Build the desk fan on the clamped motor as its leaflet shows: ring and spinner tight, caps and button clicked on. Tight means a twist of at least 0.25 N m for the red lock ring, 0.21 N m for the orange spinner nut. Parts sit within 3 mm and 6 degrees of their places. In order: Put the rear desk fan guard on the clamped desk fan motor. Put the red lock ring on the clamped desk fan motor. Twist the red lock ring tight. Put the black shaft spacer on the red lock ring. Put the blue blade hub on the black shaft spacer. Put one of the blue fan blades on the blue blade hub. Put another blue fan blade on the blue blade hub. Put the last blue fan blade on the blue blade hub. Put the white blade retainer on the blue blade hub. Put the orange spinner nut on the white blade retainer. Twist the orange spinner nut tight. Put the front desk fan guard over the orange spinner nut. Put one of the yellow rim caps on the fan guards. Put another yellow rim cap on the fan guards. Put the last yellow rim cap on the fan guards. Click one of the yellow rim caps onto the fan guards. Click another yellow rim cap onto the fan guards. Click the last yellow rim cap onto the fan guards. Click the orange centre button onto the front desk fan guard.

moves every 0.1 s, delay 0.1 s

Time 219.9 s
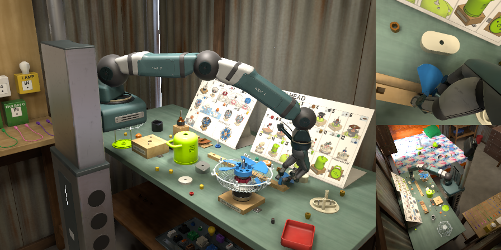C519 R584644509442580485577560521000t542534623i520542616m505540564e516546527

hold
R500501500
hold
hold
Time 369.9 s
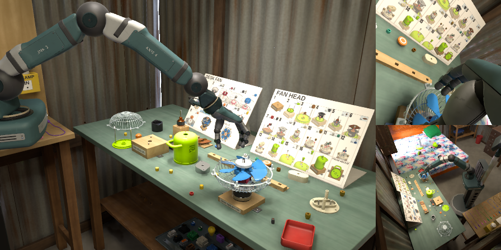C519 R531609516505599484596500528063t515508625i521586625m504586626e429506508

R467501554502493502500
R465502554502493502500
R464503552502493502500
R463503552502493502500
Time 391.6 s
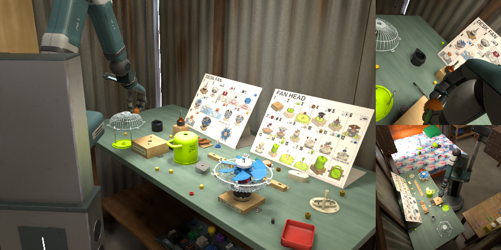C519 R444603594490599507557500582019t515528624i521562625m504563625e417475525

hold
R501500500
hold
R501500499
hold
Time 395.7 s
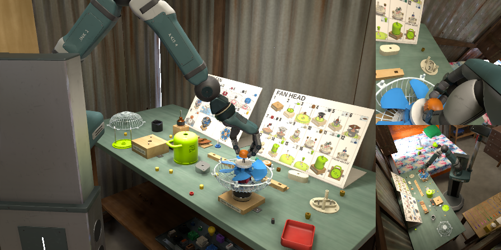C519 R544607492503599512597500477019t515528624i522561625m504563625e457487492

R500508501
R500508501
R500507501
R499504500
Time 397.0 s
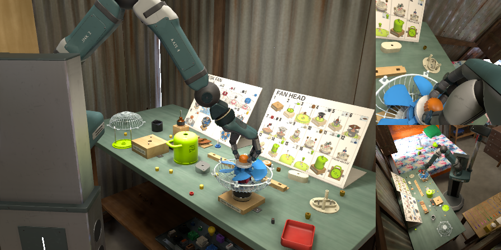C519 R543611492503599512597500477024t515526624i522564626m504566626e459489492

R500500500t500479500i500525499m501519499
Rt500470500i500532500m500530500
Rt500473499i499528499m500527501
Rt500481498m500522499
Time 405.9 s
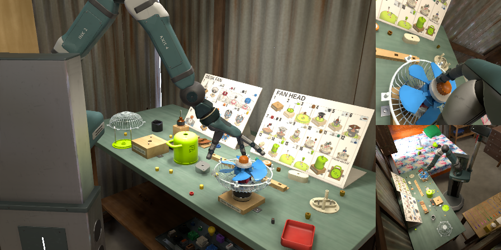C519 R532612493500600500600500495096t515488623i526605624m504654602e455486493

R494500482500504500500
R488500485500504500500
R484501490
R482501497
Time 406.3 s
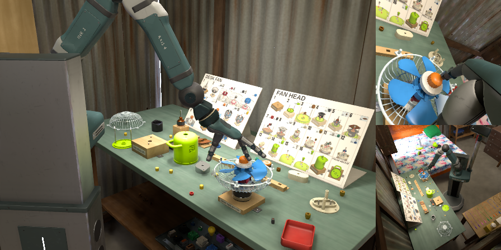C519 R529612487501600500600499490096t515487623i521612622m504654602e453484491

R484502502500500501500
R490502503
hold
hold
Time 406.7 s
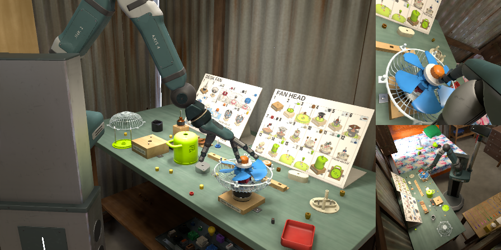C519 R525612488500600500600500490096t515487623i521605625m504654602e452483491

R500500501
hold
hold
R498500505500499500500
R497500510500498500500
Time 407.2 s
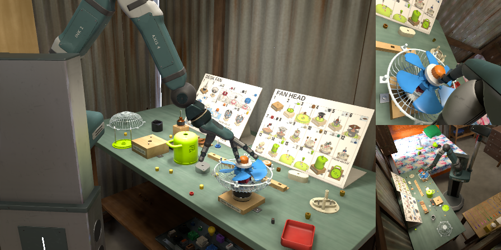C519 R525612489500600500600500491096t515488623i521604625m504654602e452483492

R500500513500497500500
R504500513500497500500
R509500510500498500500
R513500506500499500500
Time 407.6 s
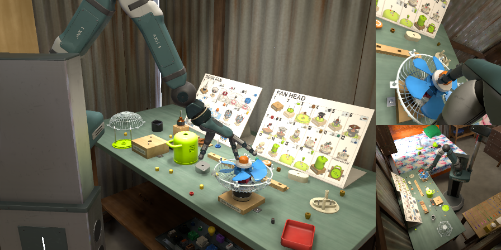C519 R526612494500600500600500495096t515488623i521601626m504654602e452484494

R515499501
R515499497
R510499495
hold
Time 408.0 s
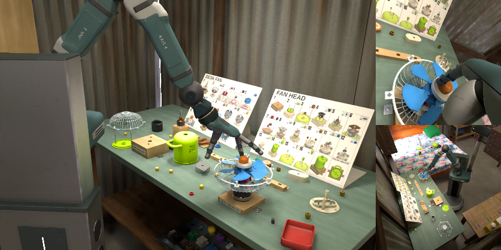C519 R531612494499600500600501496096t515488623i524601626m504654602e454485494

hold
hold
hold
R503500492501502499500
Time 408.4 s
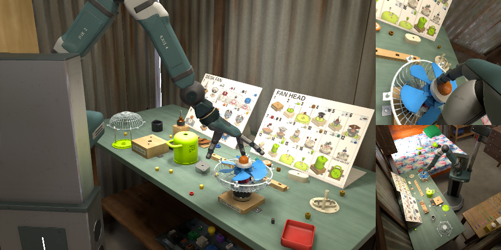C519 R531612494499600500600501496096t515488623i524602625m504654602e454485494

R504500486501504499500
R500499483500504500500
R494499482500504500500
R488500485
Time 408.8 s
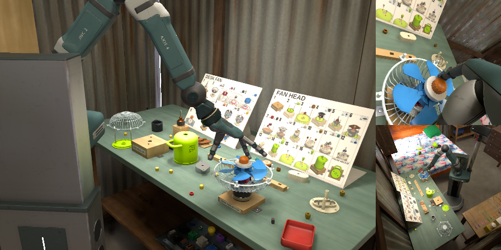C519 R532612490500600500600500492096t515488623i525611622m504654602e454485492

R484501490500503501500
R483502497500501501500
R485502502
R490502503
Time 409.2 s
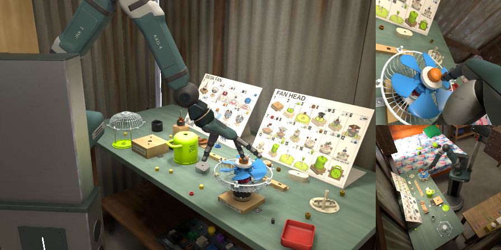C519 R526611488501600500599499490096t515487623i519610622m504654602e452483491

hold
hold
R500501501
hold
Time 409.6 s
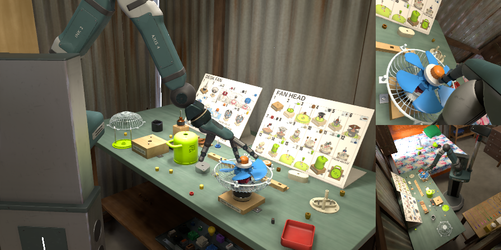C519 R525612488500600500600500490096t515487623i521604625m504654602e451483491

hold
R498497500m500459521
R498494499499499500500m500455523
R507491500496494500500m500465515
R519490501491487499500m500485504
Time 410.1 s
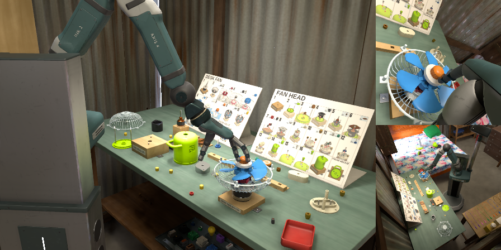C519 R524610488500600499600500492096t515488623i521604625m504615623e450482492

R532493506487480498500
R539498512484476498500
R532500513487479499500
R520500511491486499500
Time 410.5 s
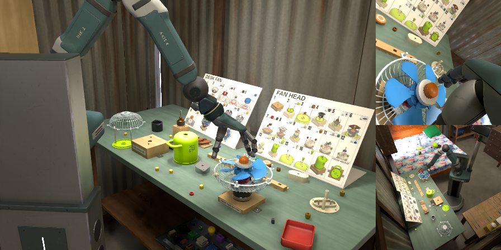C519 R539608490505598479597500523096t515488623i521604625m504607625e456486494

R509499506496493499500
R503499502499498499500
hold
R500500501
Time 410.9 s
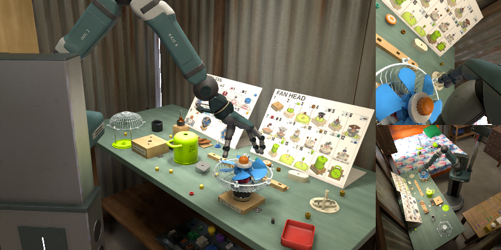C519 R542608492508596474595500531096t515488623i521604625m504607625e457487495

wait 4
Rt500516501i500489500m500489500
Rt500517501i500488500m500488500
Rt500515501i500488500m500488500
Rt500512500i500489500m500488500
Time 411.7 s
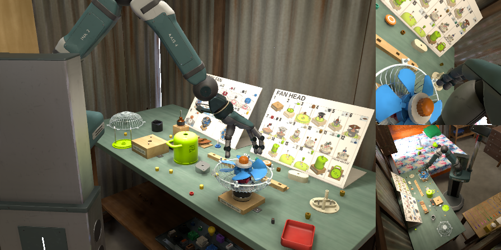C519 R542608492508596474595500531077t515502624i521593625m504597625e457487495

Rt500513500i500487500m500488500
Rt500511500i500488500m500488500
Rt500504500i500495500m500489500
Rt500502500i500496500m500495500
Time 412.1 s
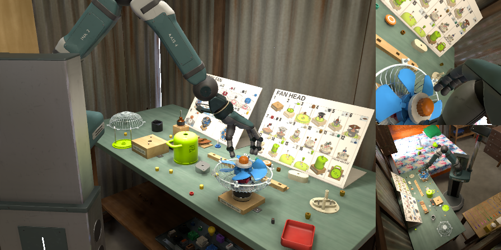C519 R542608492508596474595500531050t515515624i521579625m505582625e457487495

Rt500498500i500499500m500499500
Rt500505499i500495499m500499499
Rt500502500i500499500m500498500
Rt500506500i500496500m500497500
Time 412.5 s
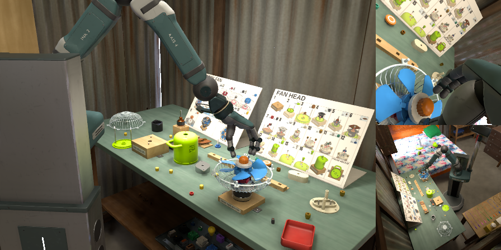C519 R542608492508596474595500531044t515518624i521575625m505578625e457487495

R500501500t500499500i500501500
R501503500t500499500i500501500
R501506500
R501509500
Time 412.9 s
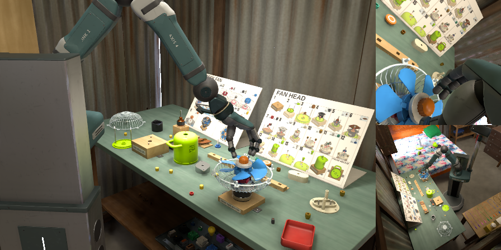C519 R543609492508596474595500531043t515518624i521576625m505576625e458488495

R500510500
R500508500
R500505500
hold
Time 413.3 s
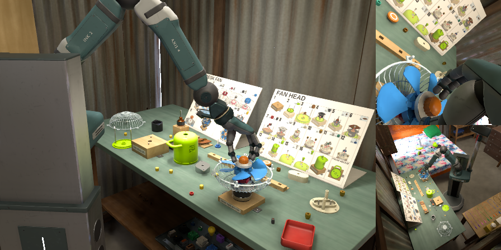C519 R543613492508596474595500531043t515518624i521576625m505576625e460490495

hold
hold
Rt500505500i500495500m500495500
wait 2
Rt500504500i500496500m499495500
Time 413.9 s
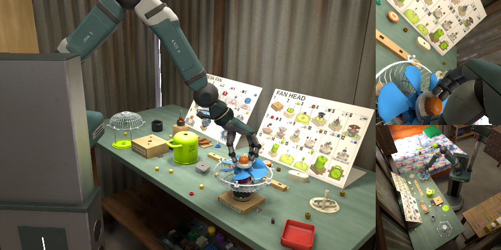C519 R543613492508596474595500531035t515521624i521572625m505572625e460490495

Ri500496500
Rt500504500i500496500m500495500
Rt500504500i500501500m500495500
Rt500504500i500501500m500495500
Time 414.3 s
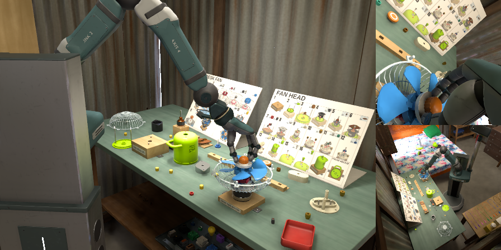C519 R543612492508596474595500531028t515525624i521570625m504567625e460490495

Rt500504499i500496499m500499499
Rt500506498i500493499m500498499
R500501500501501500500t500509498i500491499m500497499
R500501499503504501500m500496499
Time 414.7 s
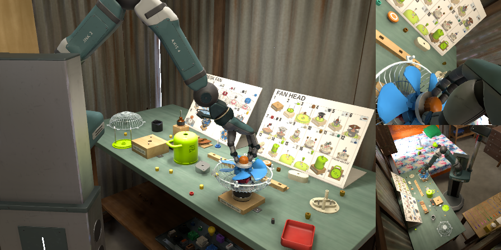C519 R543612492508596475595500531025t515528624i521569625m504566625e460490495

R500500498507509502500t501509498i500492498
R501500497511514502500t501510498i500491498
R501500497513518502500m501496498
R500500496514519502500t502512497i499492498m501495498
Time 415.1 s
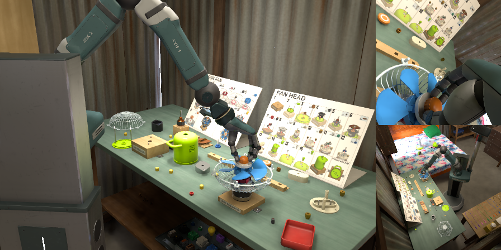C519 R543612492503599486599499515022t515529624i522566625m504565625e460490494

R501500496514520501500t502513497i499494499m501493498
R500500497514520500500t502514496i499493498
R500500497514520499500t502515496i499492498m500493498
R499501496513519497500t502516495m500492497
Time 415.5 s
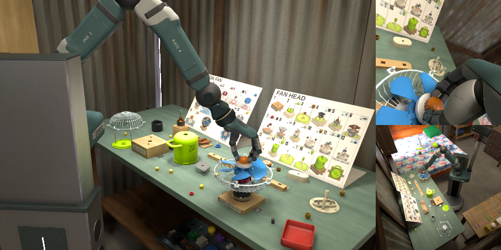C519 R543612492501600507599500485020t515530624i521565625m504565625e460490492

R499500497512517497500i499491497
R499500498509512498500t502518494i500490497
R499501498505507499500t502519494i500489497
R499501499502503499500t502520493
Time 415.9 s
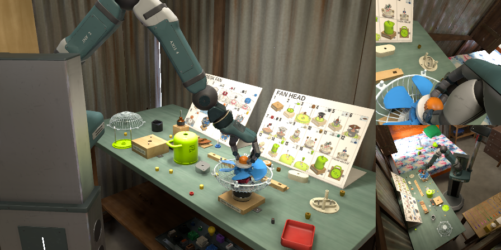C519 R543612492508597521593500464020t516529624i521564625m504564624e460490492

Rt502521492i499489496m500492498
Rt502522492i499488496
Rt502523491
Rt501513496i499493498m500495499
Rt500501500i500499500m500499500
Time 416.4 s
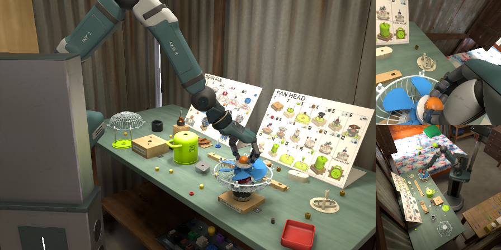C519 R543612492510597522593499462020t516529624i522564625m504564624e460490492

Rt500498500i500502500m500502500
Rt500496500i500504500m500505500
Rt500491500i500510500m500511501
Rt500489500i499511500m500514501
Rt499492500i499508500m500515502
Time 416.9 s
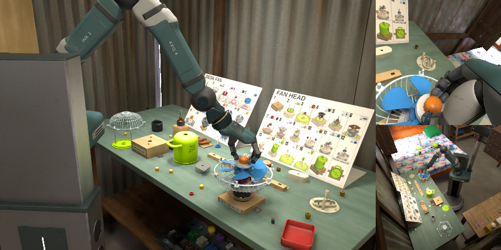C519 R543612491509597522593500462037t516521624i522574625m504572624e460490491

Rt499497500i500503500m500512502
Rm500501501
Rm500496500
R500499501498498501500m500495500
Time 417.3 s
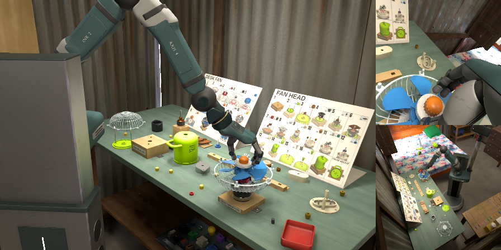C519 R543612491509597522593500462046t515517624i522577625m504580626e460490492

R501499501495493502500m500497500
R501500502489485502500
R500500504482475503500
R500500505478469502500
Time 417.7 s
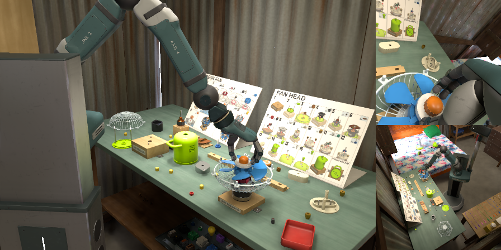C519 R543612492502600507599499484044t515517624i522577625m504577626e460490492

R499500505476467500500
R498501504479471499500
R498501503484479498500
R499501502490487498500
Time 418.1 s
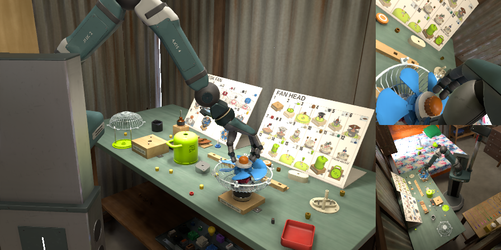C519 R543613492507597477596500527044t515517624i522577625m504577626e460490494

hold
hold
Rt500504500i499495500m500495500
Rm500494500
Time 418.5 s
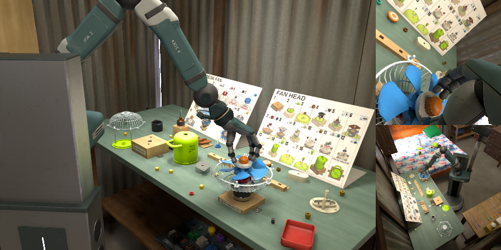C519 R543613492508596474595500531042t515518624i521576625m504576626e460490495

Rt500504500i500495500m500494500
Rt500504500i500495500m500494500
Ri500494500m500494500
Rt500504500i500494500m500494500
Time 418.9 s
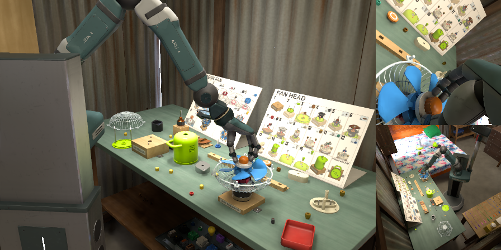C519 R543613492509596475595500531031t515523624i521570626m504568626e460490495

Rt500504500i500494500m500494500
Rt500504500i500499499m500497499
Rt500505499i500494498
Rt500506498i500493498m500497498
hold
R499501499502503501500
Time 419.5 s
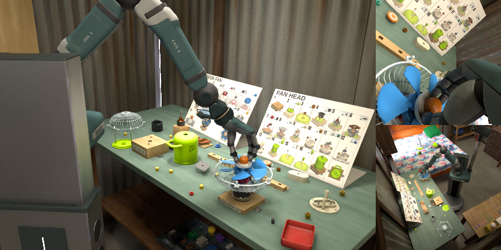C519 R543612492509596475595500531025t515527624i521569626m504565625e460490495

R499500499505506501500t501505499
R500500498508511502500t501506499i500492498
R500500497512516503500t501507499m500496499
R500500496514519503500t500507498i499492498
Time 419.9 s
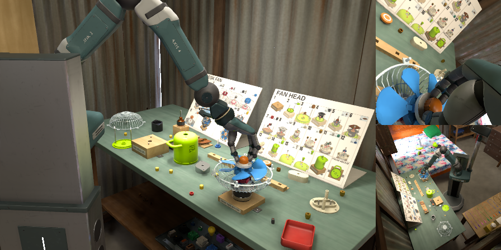C519 R543612493505598481598499522023t515528623i522568625m504564625e460490494

R500500496514520502500t500509498i499492498m500494498
R500500496514520500500t501509498i499495499m501492497
R499500496514520499500t501510498
R499500496514520498500t502511497i500495499
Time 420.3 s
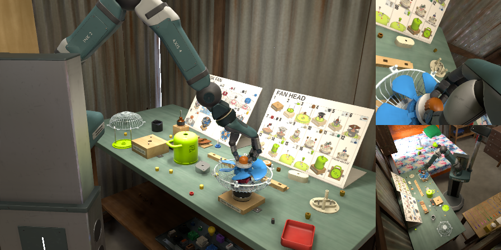C519 R543612492501600504599500489019t515530623i521563624m504564625e460490493

R498500496514519497500t502512496i500494498m500492497
R498500497511515497500t502514496i500493498
R498501497507510498500t502515496i499492498m500491498
R498501498504505500500
